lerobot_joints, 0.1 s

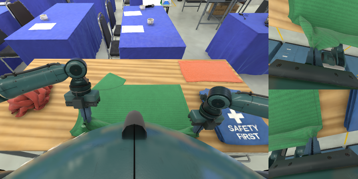R joints 51 72 -81 127 73 -82 55, 264 -287 898, -21 -1 -98, 1 -100 1, 4. L joints 62 51 -76 119 98 -103 68, 281 191 984, -48 0 -88, -1 -100 0, 4. Torso joints 484. Base. Head 0 52. Camera 104 0 1404, 62 0 -79, 0 -100 0
{"right_j1.pos": 50.7, "right_j2.pos": 72.3, "right_j3.pos": -81.3, "right_j4.pos": 127.2, "right_j5.pos": 72.8, "right_j6.pos": -81.7, "right_j7.pos": 55.3, "right_grip.pos": 3, "left_j1.pos": 62.4, "left_j2.pos": 50.5, "left_j3.pos": -75.9, "left_j4.pos": 118.6, "left_j5.pos": 97.8, "left_j6.pos": -102.9, "left_j7.pos": 68.3, "left_grip.pos": 3, "t1.pos": 483.7, "forward.pos": 0.0, "left.pos": 0.0, "turn_left.pos": 0.0, "pan.pos": 0.0, "tilt.pos": 52.0}

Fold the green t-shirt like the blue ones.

{"right_j1.pos": 48.9, "right_j2.pos": 75.6, "right_j3.pos": -82.0, "right_j4.pos": 132.2, "right_j5.pos": 67.9, "right_j6.pos": -78.6, "right_j7.pos": 58.1, "right_grip.pos": 2, "left_j1.pos": 61.7, "left_j2.pos": 52.6, "left_j3.pos": -75.7, "left_j4.pos": 123.6, "left_j5.pos": 97.8, "left_j6.pos": -102.0, "left_j7.pos": 71.0, "left_grip.pos": 3, "t1.pos": 483.7, "forward.pos": -0.2, "left.pos": 0.0, "turn_left.pos": 0.0, "pan.pos": 0.1, "tilt.pos": 52.0}
